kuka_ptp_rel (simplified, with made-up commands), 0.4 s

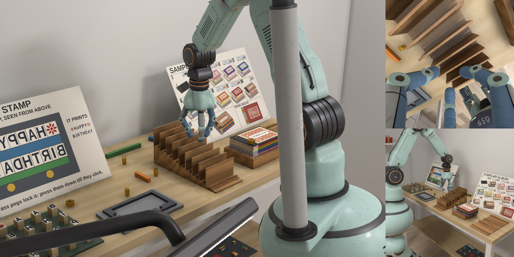R joints 19 18 117 3 38 146, 387 -139 144, 0 -1 -100, -98 -22 0, 36, tips 0 -26 146, 22 13 146, -22 13 146. Torso joints 276. Base. Camera -511 1205 821, 52 -76 -38, -82 -57 1

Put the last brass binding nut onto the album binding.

PTP_REL {A1 -8.85, A2 1.60, A3 -3.47, A4 -1.66, A5 1.51, A6 -6.47}
GRIP(35.9)
